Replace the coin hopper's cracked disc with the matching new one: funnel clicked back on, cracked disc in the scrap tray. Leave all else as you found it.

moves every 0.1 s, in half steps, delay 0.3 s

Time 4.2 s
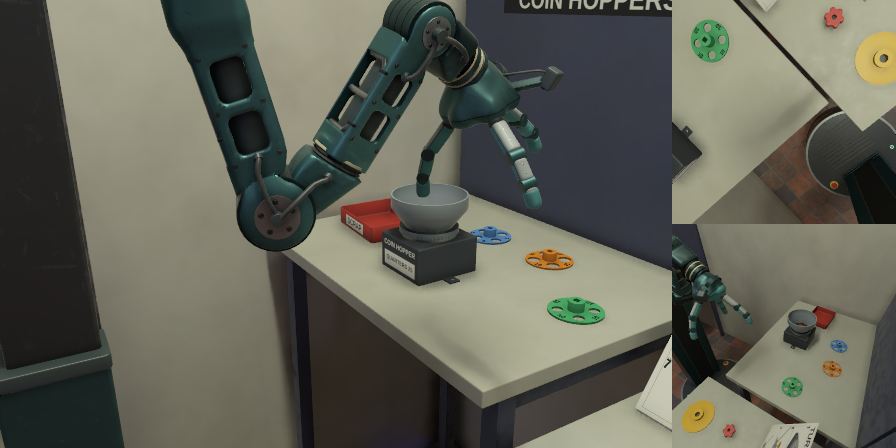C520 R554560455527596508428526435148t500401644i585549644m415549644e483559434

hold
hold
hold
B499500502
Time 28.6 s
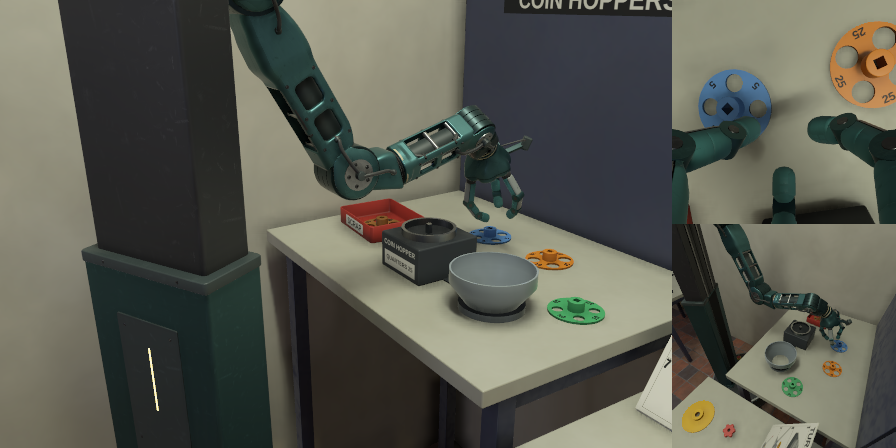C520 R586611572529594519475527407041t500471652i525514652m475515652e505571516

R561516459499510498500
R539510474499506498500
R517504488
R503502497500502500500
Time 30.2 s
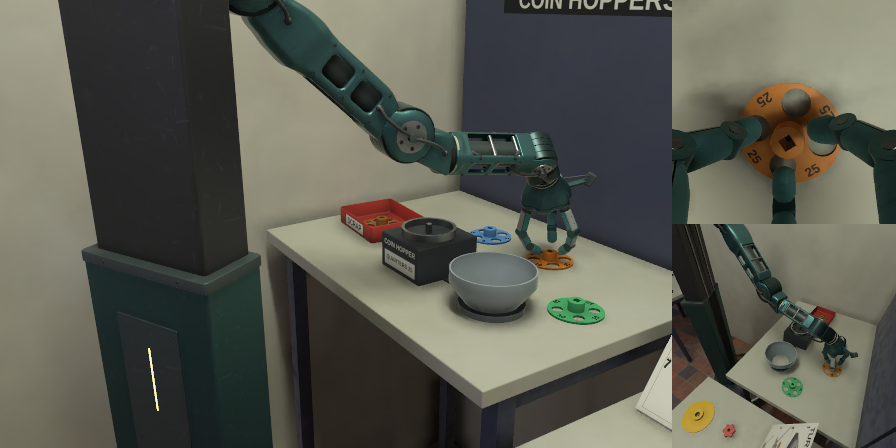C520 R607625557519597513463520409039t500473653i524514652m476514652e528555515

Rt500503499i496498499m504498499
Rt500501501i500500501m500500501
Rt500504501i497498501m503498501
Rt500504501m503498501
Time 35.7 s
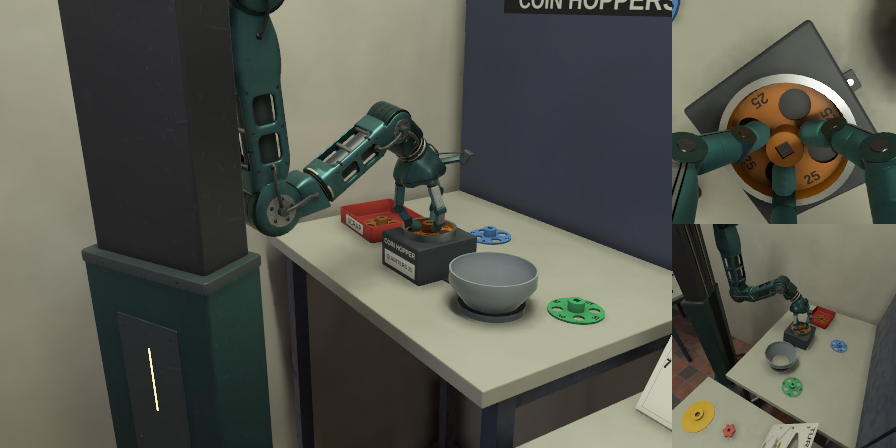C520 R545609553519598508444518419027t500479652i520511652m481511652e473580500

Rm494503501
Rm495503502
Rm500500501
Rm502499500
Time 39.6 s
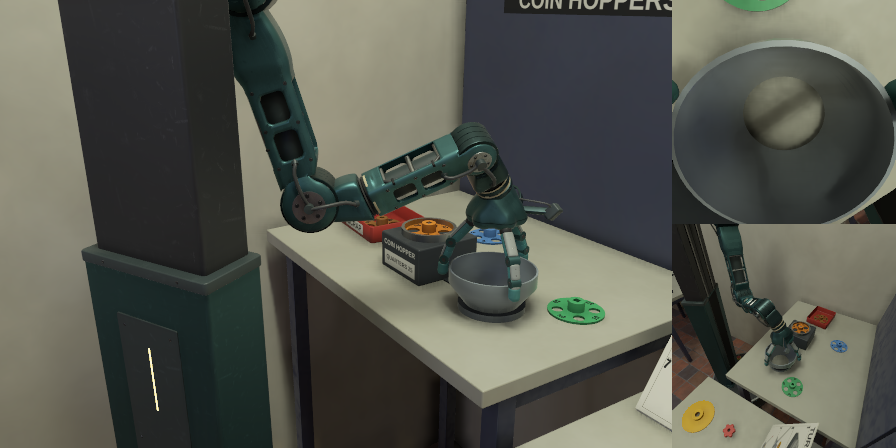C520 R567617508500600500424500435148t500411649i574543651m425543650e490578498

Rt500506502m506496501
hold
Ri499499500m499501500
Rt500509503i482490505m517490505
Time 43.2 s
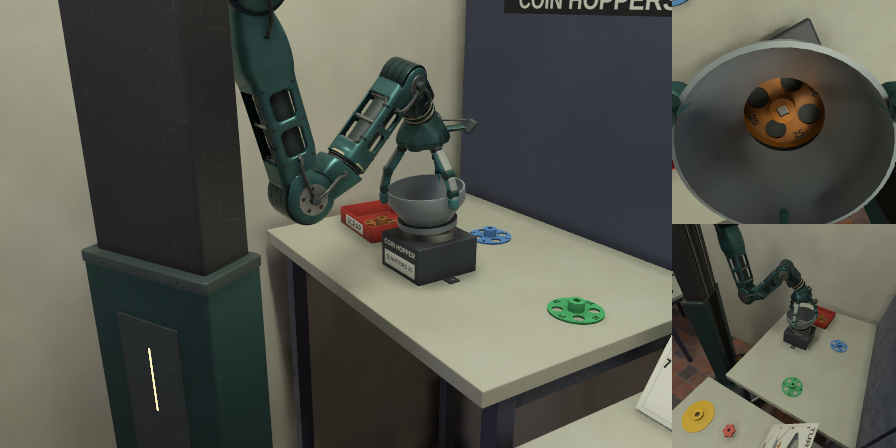C520 R543593551508600505452508413143t500420653i569540653m431540653e486578507

R507504506t499535504m549469500
R509502506498498501500t499535504m549469500
R509502506494500507500t499535504m549469500
R509502506494500509500t499535504m549469500
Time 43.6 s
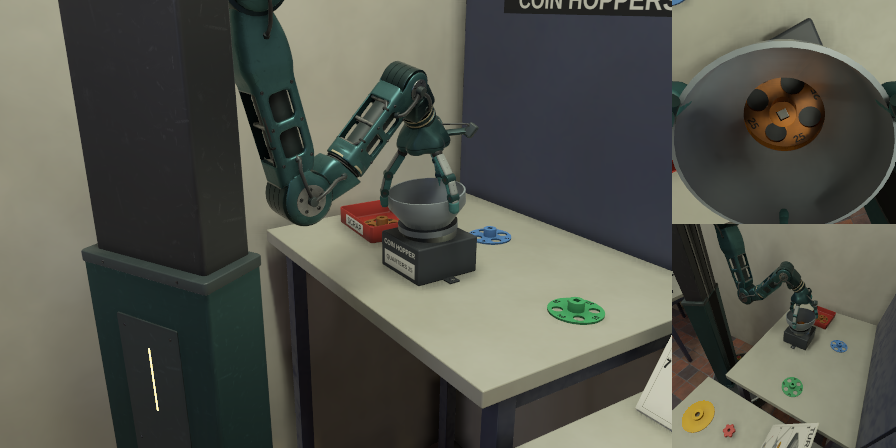C520 R543595552508600505452508413143t500420653i569540653m431540653e485578507

R507502506494500509500t499535504m549469500
R505504503497500505500t499535504m549468500
R500506500t499535504m549468500
R498508500500500500500t499535504i451472501m549468500
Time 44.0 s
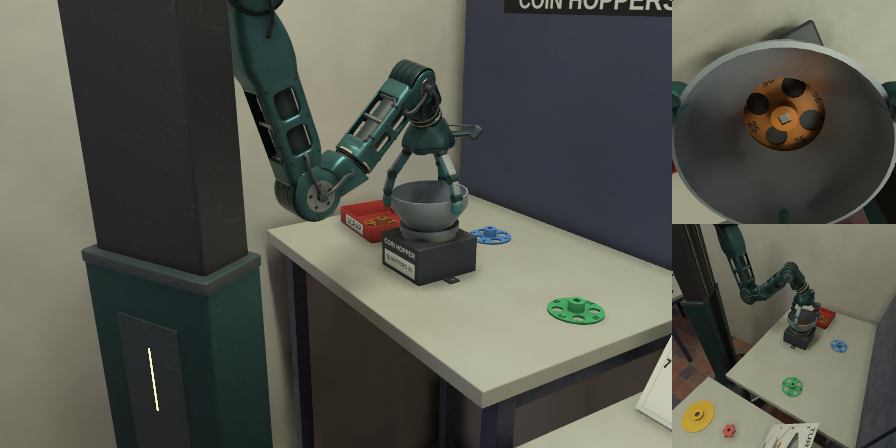C520 R545595553503600501452502412143t500420653i569540653m431540653e488577509

R498512500t499535504i451472501m549468500
R500516500t499535504i451472501m549468500
R500520500t499535504i451472501m550468499
R500524500t499535504i451472501m550468499
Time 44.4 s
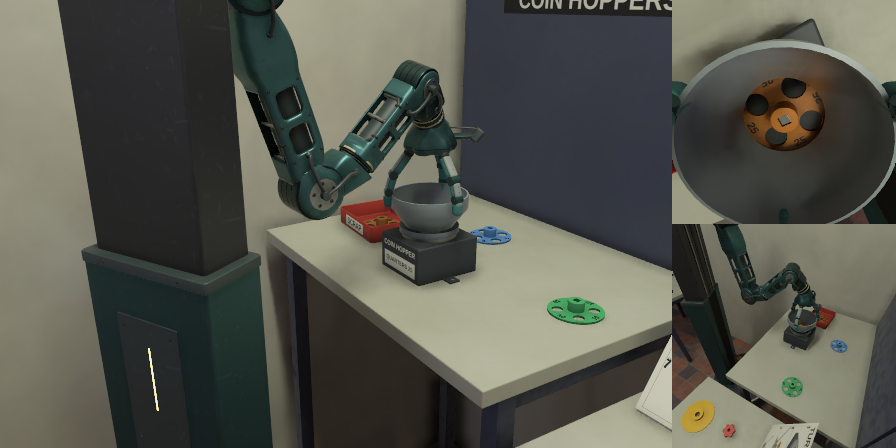C520 R545596553501600500452501412143t500420653i569540653m431540653e490577510

R500528500i450471501m550471500
R500532500
R500536500
R500540500
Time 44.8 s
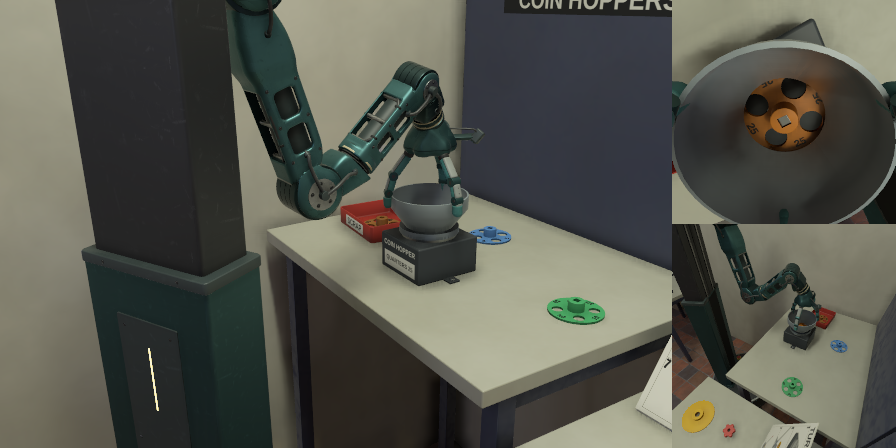C520 R545597553501600500452501412143t500420653i569540653m431540653e490577510

R505502505500500500500
hold
hold
hold
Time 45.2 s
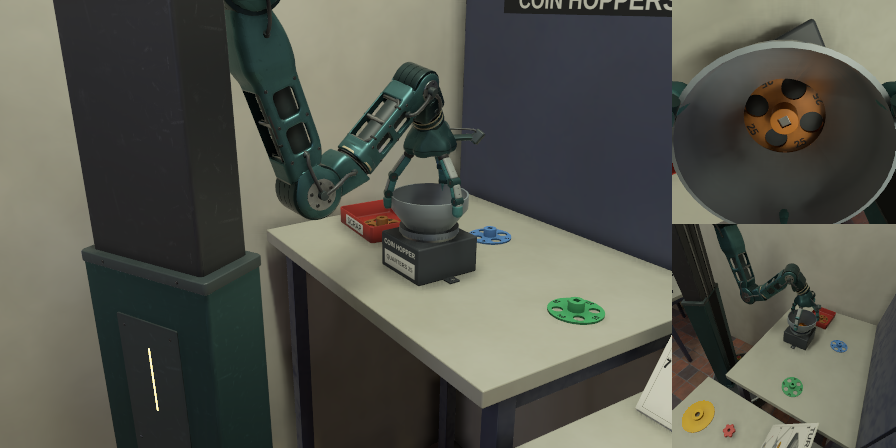C520 R545597553501600501452501412143t500420653i569540653m431540653e490577510

hold
hold
R503500503
R502498500
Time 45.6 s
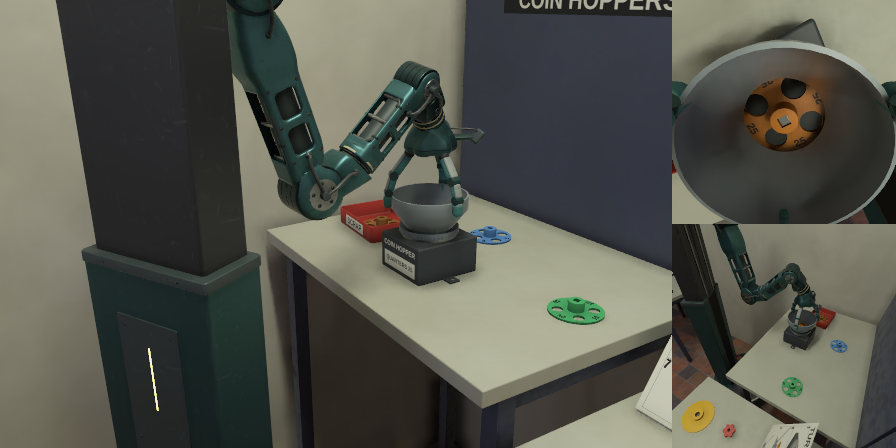C520 R545597553501600500452501412143t500420653i569540653m431540653e490577510

R502496500
hold
hold
R500500500500500500500
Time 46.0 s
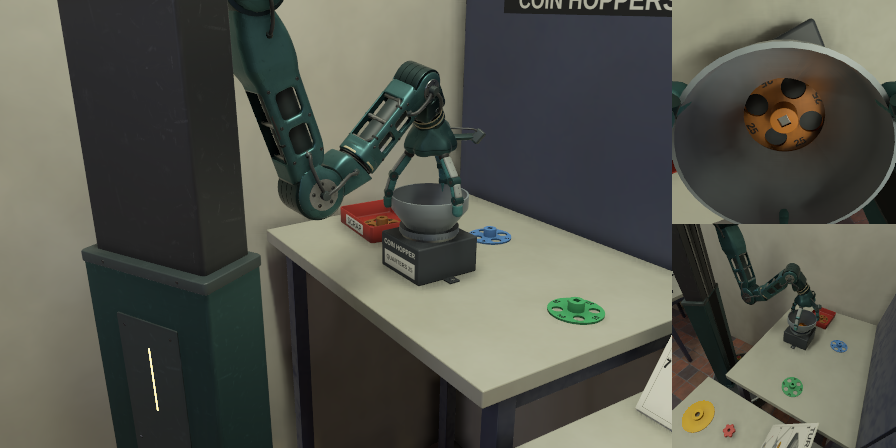C520 R545597553501600500452501412143t500420653i569540653m431540653e490577510

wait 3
Rt500521504i470482505m530482504
Rt500503501i495497502m505497502
Rt500499500i501500500m499500500
Rt500499500i501500500m499500500
Rt500499501i501500501m499500501
Rt500499500i501501500m499501500
Rt500493497i505503497m495503497
Rt500492496i507504496m494504496
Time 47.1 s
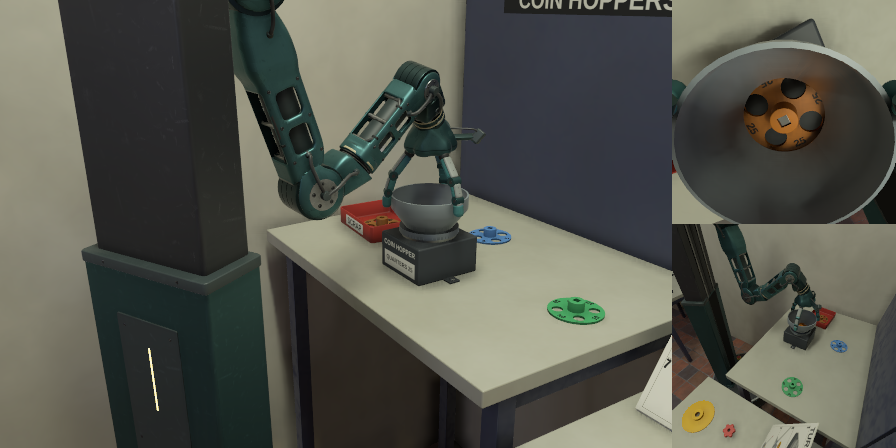C520 R545596553501600500452501412148t500416653i573542653m428542652e490577510

Rt500494497i505503497
Rt500499499m498501499
hold
hold
hold
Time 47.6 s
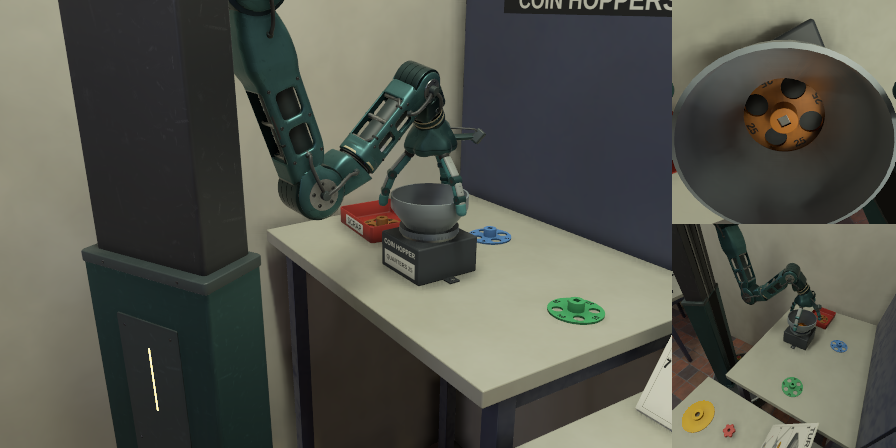C520 R545596553501600500452501412148t500410649i579545649m422545649e490577510

hold
R500496500t500497498i502501498m497502498
R500484500t500491494i507504494m492504494
R502470500503500497500t500488491i511506491m489507491
R505452503509500490500i509505493
R507444504512500482500t500495496
R507444506516500477500
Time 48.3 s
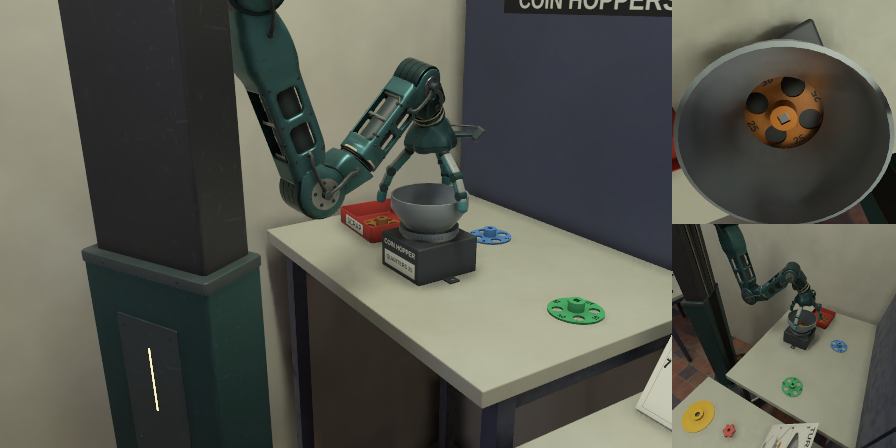C520 R545594553501600500452501412148t500404645i582548646m418548646e490577510

R507448506518500475500
R509450506520500474500
R509454506518500475500
R507466506513500480500
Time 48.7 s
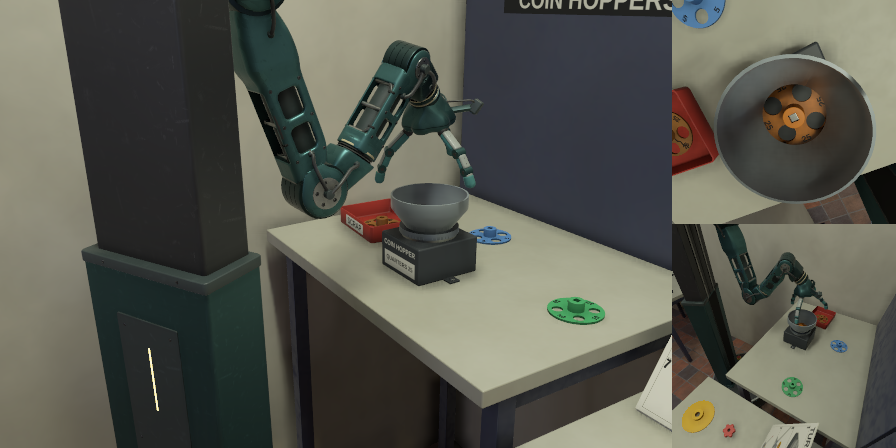C520 R547583554514598510453516413148t500397640i589551640m411552640e491577510

R505478503509500488500
R503490503
hold
R500500500
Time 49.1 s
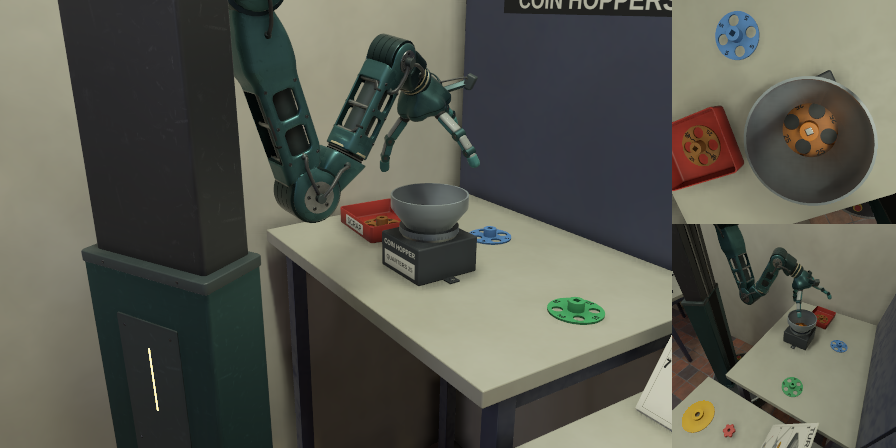C520 R549574555530593521457533416148t500396640i589551640m411552640e488577508

hold
hold
hold
hold
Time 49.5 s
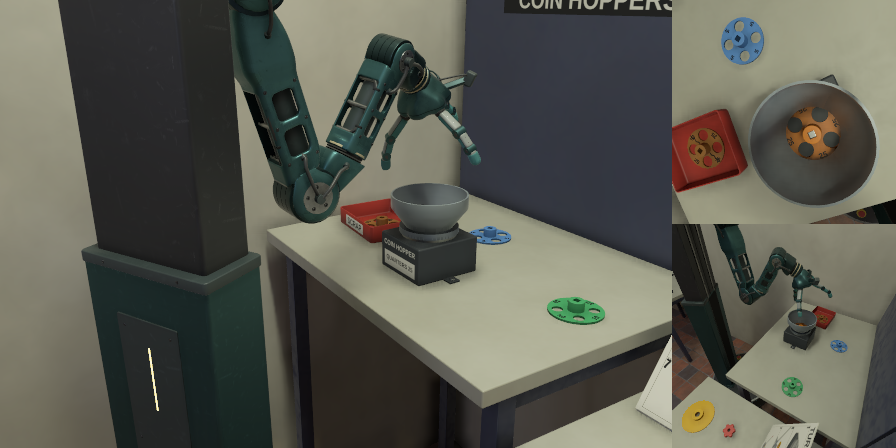C520 R549574556531593522457534416148t500396640i589551640m411552640e488578508

hold
hold
hold
hold
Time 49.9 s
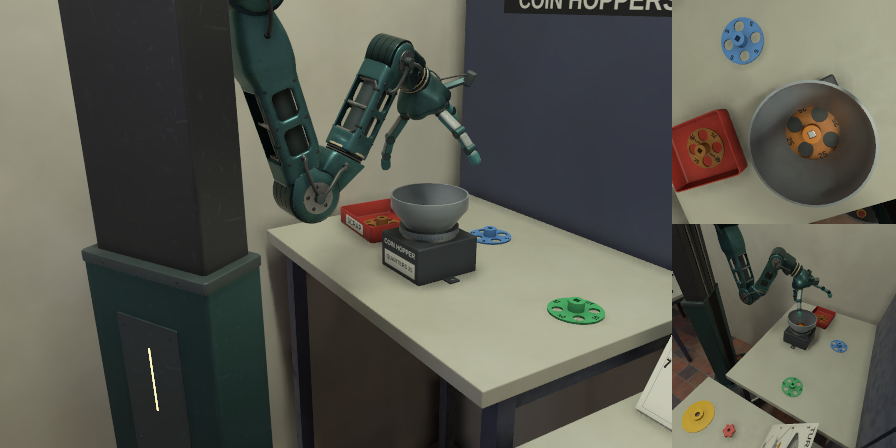C520 R549574556531593522457534416148t500396640i589551640m411552640e488578508

done
